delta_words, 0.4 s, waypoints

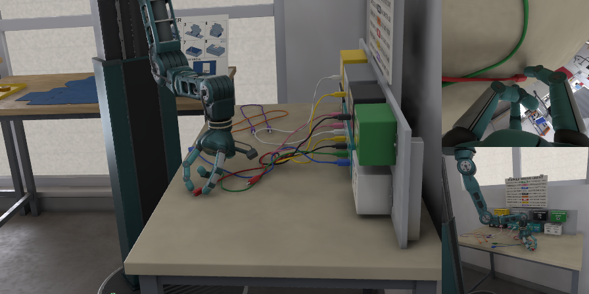R -86 545 1267, -37 77 -52, -45 -64 -62, 37, tips 0 29 107, 23 13 152, -22 13 152. Base. Camera 554, -2 33 94, 100 7 0

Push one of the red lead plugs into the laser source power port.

R close 30t500500500i481489494m519489493 B500500500
